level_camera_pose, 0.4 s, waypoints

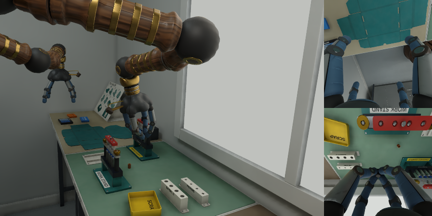R -64 321 1005, 24 96 13, 27 -20 94, 11, tips 0 -15 178, 16 -1 179, 1 16 178, -15 0 178. L -610 280 1529, 0 100 0, 88 0 -48, 195, tips 0 110 179, 110 0 179, 0 -110 179, -110 0 179. Camera 520, 1 20 98, 100 -4 0
R484580501524596513527480594011t500500500i500500500m500500500r500500500 L348570632500600500588500452195t500500500i500500500m500500500r500500500

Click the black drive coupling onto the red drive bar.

R459575498520598510528485595000t500513492i479502487m497482490r519498488
